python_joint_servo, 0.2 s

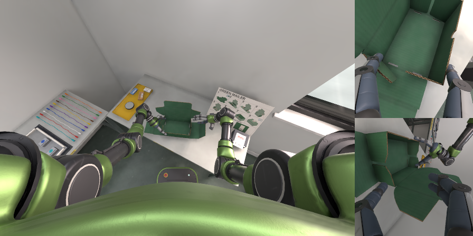R joints 15 4 84 26 -86 -102, 512 -151 171, 14 90 -41, -7 42 90, 85, tips 0 -64 143, 12 38 146, -12 38 146. L joints 4 23 44 34 -110 -8, 506 107 73, 6 -60 -80, -98 -17 5, 126, tips 0 76 145, 12 -71 148, -12 -81 144. Torso joints 805. Base. Head 0 62. Camera 97 -1 992, 47 0 -88, 0 -100 0
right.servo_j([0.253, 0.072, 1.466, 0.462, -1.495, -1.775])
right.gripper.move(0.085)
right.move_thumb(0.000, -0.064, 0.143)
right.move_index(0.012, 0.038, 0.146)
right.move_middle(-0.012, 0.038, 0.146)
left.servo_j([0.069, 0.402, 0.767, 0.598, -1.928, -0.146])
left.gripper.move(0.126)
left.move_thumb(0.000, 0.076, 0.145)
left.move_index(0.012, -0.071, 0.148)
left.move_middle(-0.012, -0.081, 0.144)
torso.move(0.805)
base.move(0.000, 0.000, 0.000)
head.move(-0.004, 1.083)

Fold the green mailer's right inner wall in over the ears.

right.servo_j([0.373, 0.115, 1.463, 0.354, -1.647, -1.828])
right.gripper.move(0.061)
right.move_thumb(0.000, -0.040, 0.145)
left.servo_j([0.069, 0.419, 0.723, 0.599, -1.918, -0.147])
left.gripper.move(0.119)
left.move_thumb(0.000, 0.073, 0.146)
left.move_index(0.012, -0.075, 0.146)
left.move_middle(-0.012, -0.069, 0.149)
